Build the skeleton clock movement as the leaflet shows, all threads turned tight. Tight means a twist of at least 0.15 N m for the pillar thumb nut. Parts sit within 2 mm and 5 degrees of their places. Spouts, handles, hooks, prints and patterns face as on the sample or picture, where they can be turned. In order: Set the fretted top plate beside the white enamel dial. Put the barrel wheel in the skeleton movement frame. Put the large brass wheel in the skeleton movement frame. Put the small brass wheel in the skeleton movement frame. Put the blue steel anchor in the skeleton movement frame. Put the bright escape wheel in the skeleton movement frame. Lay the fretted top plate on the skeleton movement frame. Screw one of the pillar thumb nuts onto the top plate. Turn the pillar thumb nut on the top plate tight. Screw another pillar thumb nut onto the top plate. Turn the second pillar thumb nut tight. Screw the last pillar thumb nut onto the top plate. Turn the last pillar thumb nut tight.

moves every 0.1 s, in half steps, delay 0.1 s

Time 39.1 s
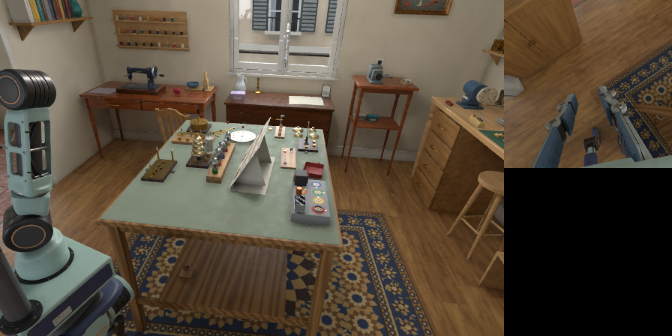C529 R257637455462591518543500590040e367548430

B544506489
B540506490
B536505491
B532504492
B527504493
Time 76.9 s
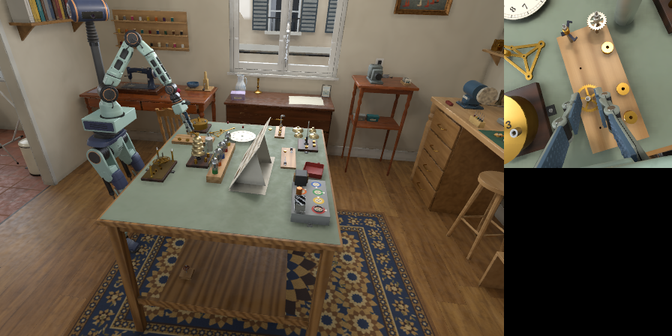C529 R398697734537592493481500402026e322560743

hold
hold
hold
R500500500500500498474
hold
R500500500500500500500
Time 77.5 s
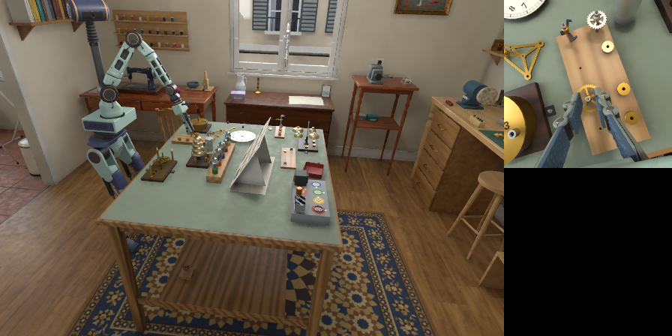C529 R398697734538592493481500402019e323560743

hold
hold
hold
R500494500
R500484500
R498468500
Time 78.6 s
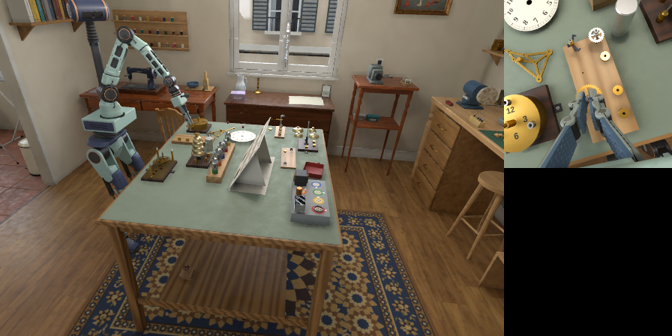C529 R397681733538592493481500402007e310553742

R485456417500508500500e468480454
R481474402498510500500
R481484398498510500500
R481488400500508502500
R481490398500508502500
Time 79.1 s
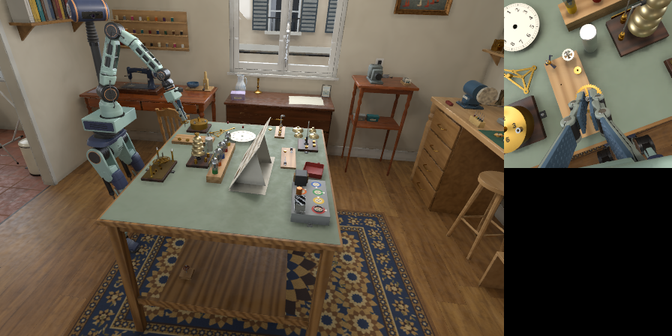C529 R393669711538592490474500403007e301548730

R481490398498508500500
R481490398498508500500
R481492398498510500500
R481496398500510500500
R481496398500508500500
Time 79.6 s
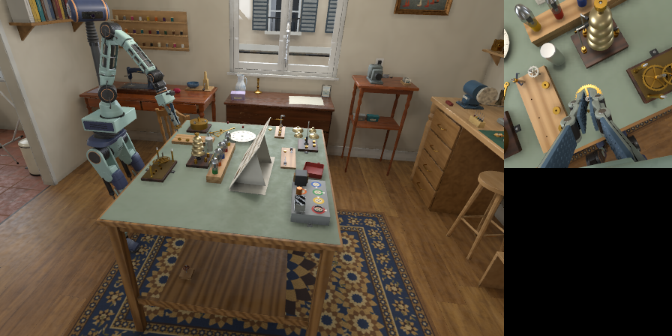C529 R388666683536592488467500406007e300547721

R480498396498508500500
R479500398498510500500
R479500400498510500500e531512478
R481500400498508500500
R481504398498508500500
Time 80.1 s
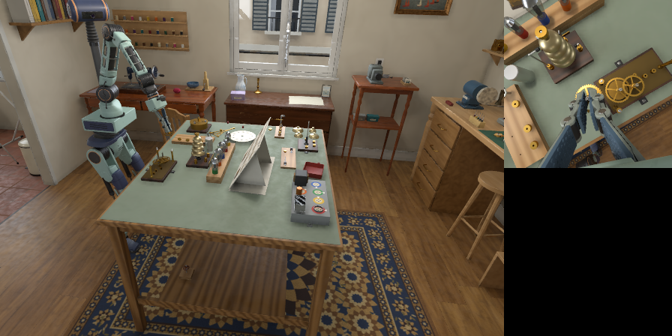C529 R382666655535592485459500409007e306549714

R478504396500510500500
R479514400500510500500
R482532410498508500500
R487556429498506500500
R493572461
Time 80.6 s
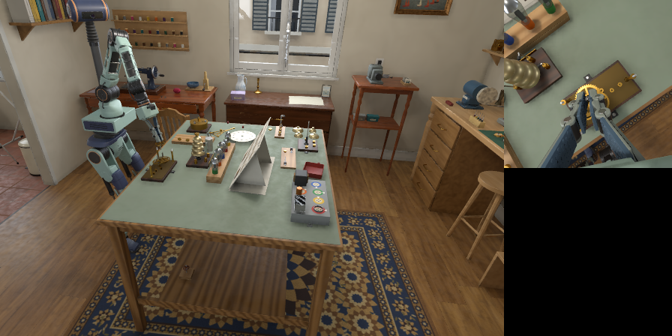C529 R377670628533593482452500412007e317554702

R496570486
R498550498e519518479
R498528502
hold
hold
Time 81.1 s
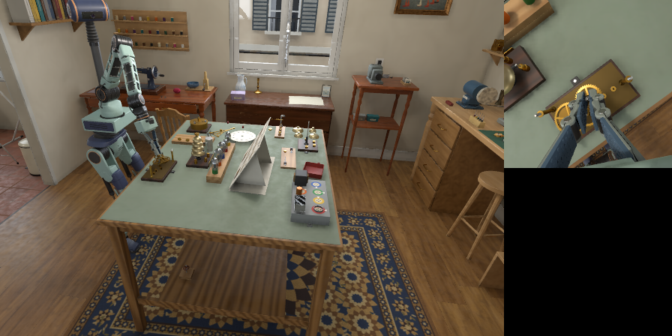C529 R375685622533593481451500413007e324561693

hold
hold
hold
R502504500
R504508497
R502510498
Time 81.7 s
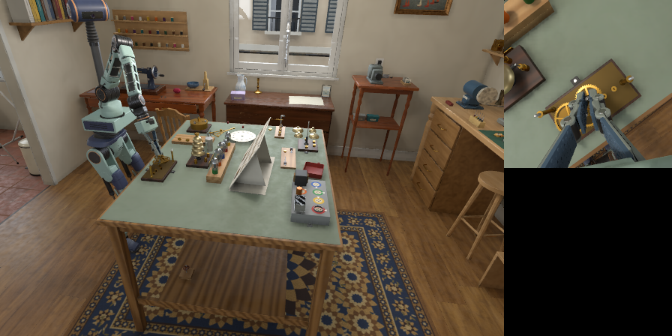C529 R376685622533593481451500413007e324561693

R500510500
R500510502
R500510500
R500510498500502500500
R500510500
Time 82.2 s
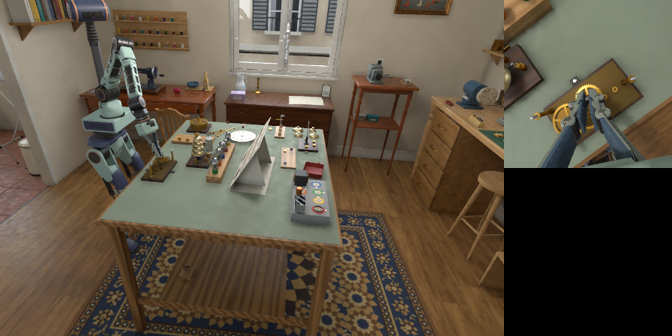C529 R376688622533593481451500413007e325562691

R500510500
R500510500
R500510500
R500510502
R500510500
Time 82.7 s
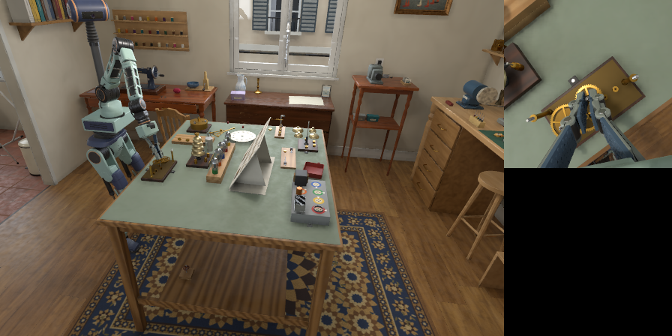C529 R376691622533593481450500413007e325563690

R500510500
R500510500
R500510500
R500510500
R500510500
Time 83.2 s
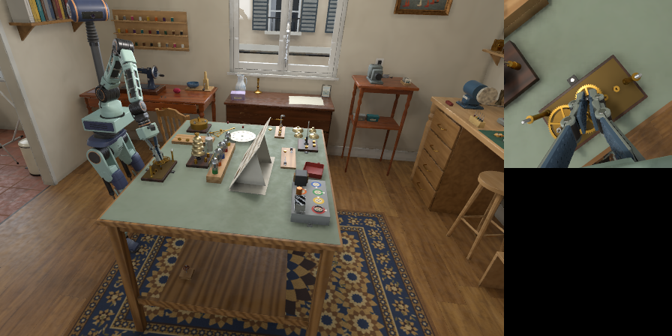C529 R376694622533593481450500413007e326564688

hold
hold
R500500500
hold
hold
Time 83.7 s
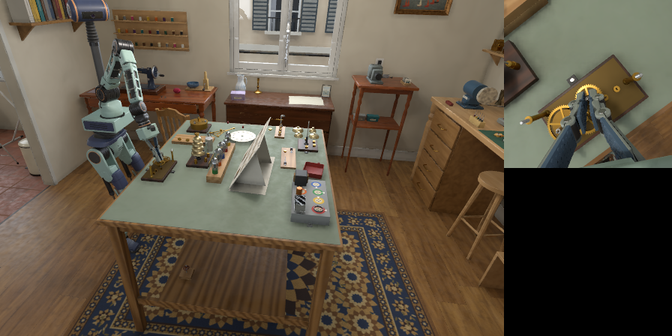C529 R376694622533592481450500413007e326564687

hold
R500500500500500500511
hold
hold
hold
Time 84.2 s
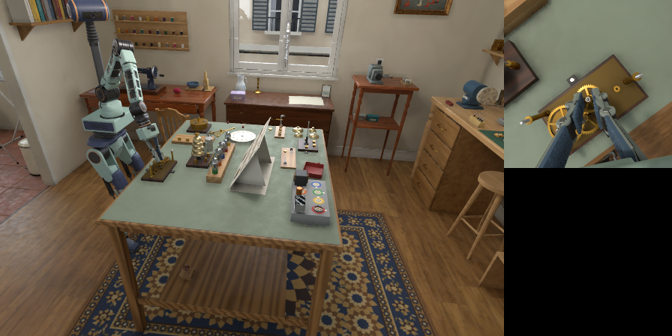C529 R376694622533593481450500413018e326564688

hold
hold
hold
hold
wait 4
R500490500
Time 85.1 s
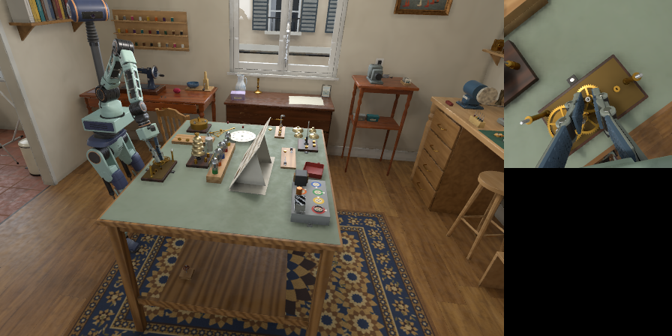C529 R376694622533593481450500413018e326564688

R500476502
R504452512
R507436525500496500512
R511442541500486502500
R515464554501474504500
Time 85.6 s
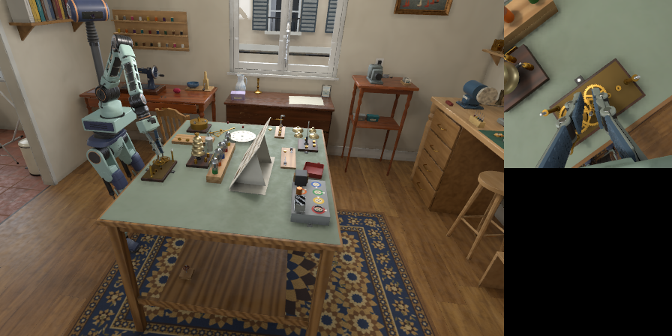C529 R377683626534592482453500412020e323560694

R521482570501468506500
R525490581501464506500
R526496587503464506500
R525498585503466504500
R528496587501466504500
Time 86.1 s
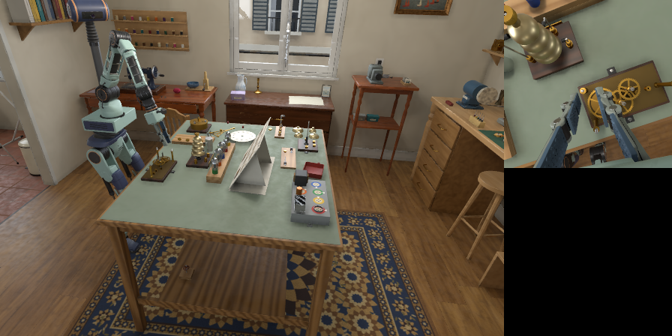C529 R383679647533594493482499402030e319555702

R527496585501466506500
R529498585503466506500e507500525
R533500582503466506500
R535502582501466506500
R539502580501466504500
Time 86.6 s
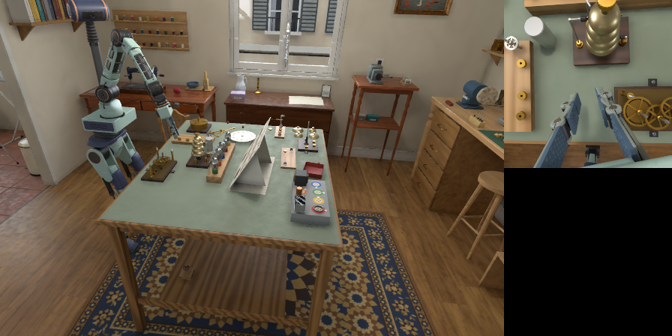C529 R391678670529596503514499401030e319554708

R541502579501466504500
R542502577499466504500
R544506577499466504500
R548506576499464504500
R550506572498466502500
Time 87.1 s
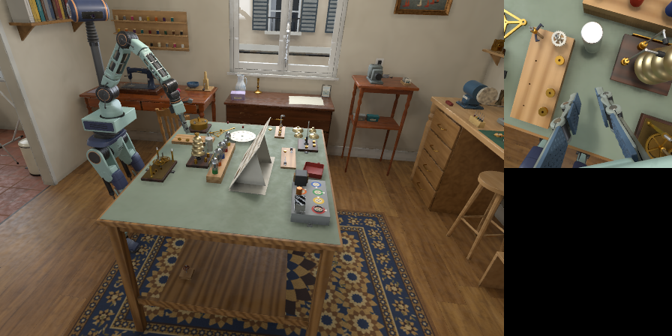C529 R403679691522597510545499411030e324557713

R552508572498466502500
R553510570496466503500
R557510567496466503500e544532527
R557510569498466502500
R555510569498466502500
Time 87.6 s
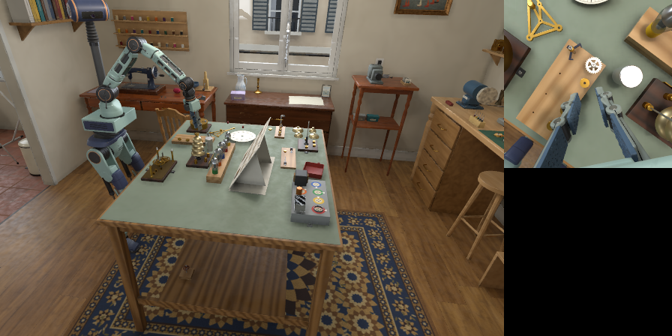C529 R418682711514598513572499430030e335564719

R553512566496466503500
R550514562496468503500
R543522551498474502500
R536530542500480502500
R521530523500490500500
